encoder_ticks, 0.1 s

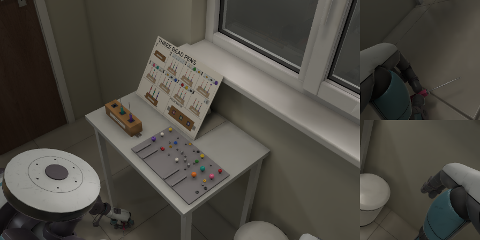R joints 90 121 -37 118 108 -51 10, 594 -582 795, 0 0 -100, 100 0 0, 119, tips 21 -14 152, 30 130 154, 6 130 155. L joints 66 54 -67 86 65 -11 -18, 637 295 38, 5 -5 -100, -75 66 -7, 0, tips 24 -43 133, 28 -68 136, 9 -56 80. Torso joints 37. Base. Camera -16 -640 1823, 57 47 -67, 64 -77 0
3068,3422,1633,3395,3276,1465,2167,119,21,-14,152,30,130,154,6,130,155,2796,2663,1288,3022,2786,1923,1839,0,24,-43,133,28,-68,136,9,-56,80,37,0,0,2048

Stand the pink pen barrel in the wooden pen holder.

3068,3422,1633,3395,3276,1465,2166,119,21,-14,152,30,130,154,6,130,155,2791,2670,1295,3034,2781,1920,1845,0,24,-47,132,28,-64,134,9,-56,80,37,0,0,2048
